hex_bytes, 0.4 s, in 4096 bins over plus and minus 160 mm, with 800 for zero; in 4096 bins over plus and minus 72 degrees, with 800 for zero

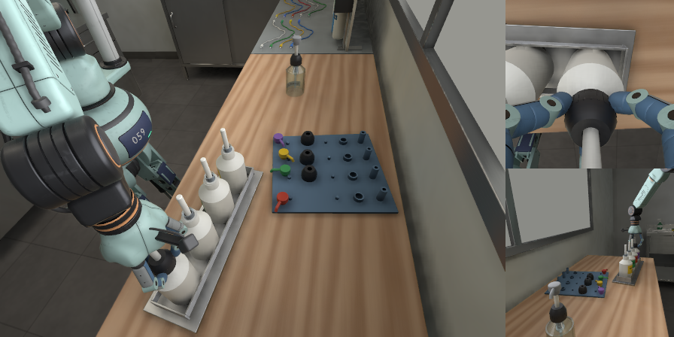R -200 407 171, -1 100 0, -73 -1 -68, 36, tips 0 -25 147, 23 14 146, -23 12 147. Base. Camera 556, -7 73 68, 100 10 0

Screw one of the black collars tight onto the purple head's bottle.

7FE8018077F8800D39DA2800800800800800800800800800800800800
